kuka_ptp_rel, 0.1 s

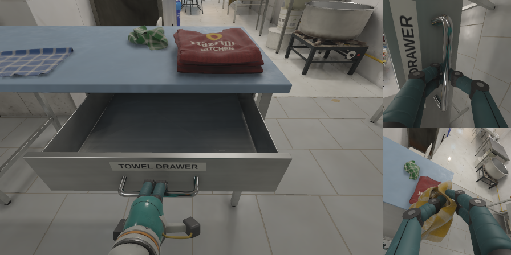R joints 112 46 -50 77 58 -94 109, 620 -127 1381, 82 -4 -57, 26 -87 42, 0, tips 0 -9 146, 12 4 148, -12 6 147. L joints 40 28 -89 98 -25 -79 106, 410 69 691, 84 -1 -54, -54 1 -84, 0, tips 0 3 143, 12 -2 145, -12 -2 144. Torso joints 488. Base. Head 0 40. Camera 194 0 1055, 76 0 -64, 0 -100 0

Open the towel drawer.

R: PTP_REL {A1 0.03, A2 0.09, A3 0.05, A4 0.30, A5 0.04, A6 -0.17, A7 0.16}
R: GRIP(0.5)
L: PTP_REL {A1 -0.47, A2 0.12, A3 -0.24, A4 0.83, A5 -0.76, A6 -0.83, A7 -0.05}
